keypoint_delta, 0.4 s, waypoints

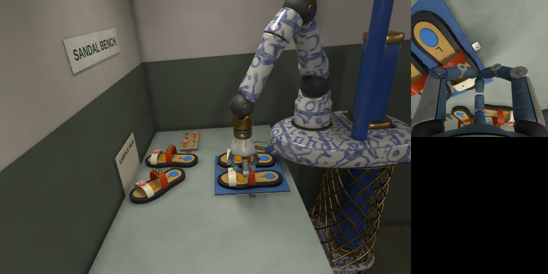R 88 540 781, 1 100 0, -88 0 -48, 9, tips 0 -13 132, 11 6 132, -11 6 132. Base. Camera 638, -4 44 90, 100 9 0

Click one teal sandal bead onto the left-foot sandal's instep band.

R501500501491499495507499505t500504498i497498498m504498497 B476435500
